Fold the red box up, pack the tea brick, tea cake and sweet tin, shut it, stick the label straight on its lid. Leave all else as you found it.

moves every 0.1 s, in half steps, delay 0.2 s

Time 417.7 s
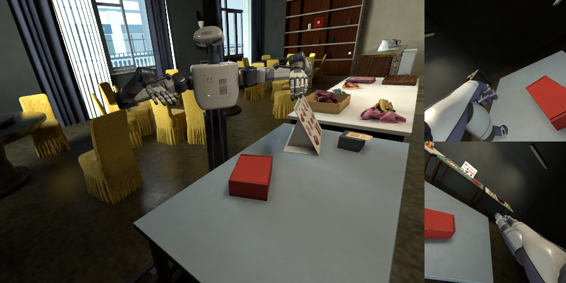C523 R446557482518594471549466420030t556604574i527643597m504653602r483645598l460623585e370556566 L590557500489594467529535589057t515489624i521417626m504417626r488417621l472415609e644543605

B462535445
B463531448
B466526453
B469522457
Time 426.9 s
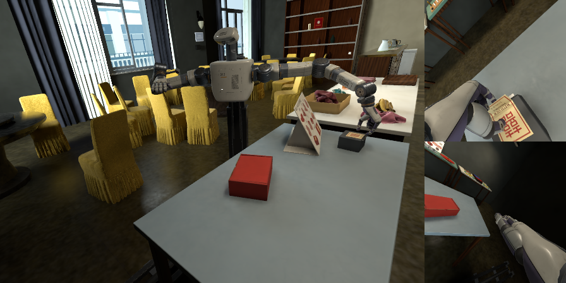C523 R430557553505594466515466407030t556604574i527643597m504653602r483645598l460623585e392556659 L701619530476594524434466567018t515477624i515430626m506456575r490460566l478461560e668540609

Lt500496500i500505500
L500498498t499496500i500506500
Lt499496500i500506500
L500498500t500496500i501506500
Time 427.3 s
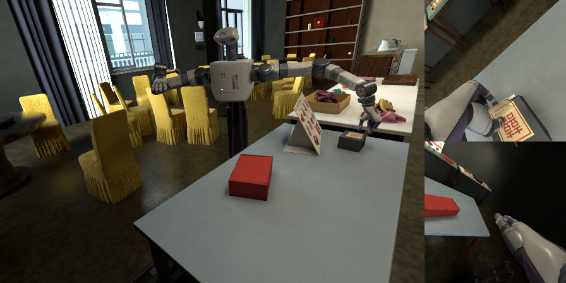C523 R430557553505594466515466407030t556604574i527643597m504653602r483645598l460623585e392556659 L701618530476594524434466567011t516472624i515436626m506456575r490460566l478461560e667540608

L500498500t500496500i501506500
L502498498t500496500i501506500
L502498498t500496500i501506499
Lt500495500
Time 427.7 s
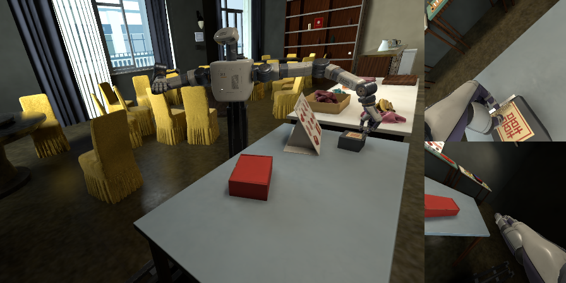C523 R430557553505594466515466407030t556604574i527643597m504653602r483645598l460623585e392556659 L702618530476594524434466567003t515468624i516443626m506456575r490460566l478461560e667540608

Lt500495500
Lt500497500i500502500
Lt501494498i501506498m500500499r500500499l501500499
Lt501488495i502513494m500500497r500500497l500500497
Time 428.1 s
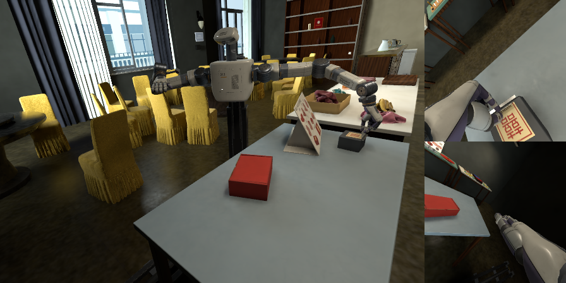C523 R430557553505594466515466407030t556604574i527643597m504653602r483645598l460623585e392556659 L702618530476594524434466567000t515463625i517448625m506456575r490460566l478461560e667540608

L500498500t502483493i503518492l501500497
L493490507m500500497r500500497
L485480514m500500497r500500497l501499498e508494524
L482472519m500500497l501500498e507490530
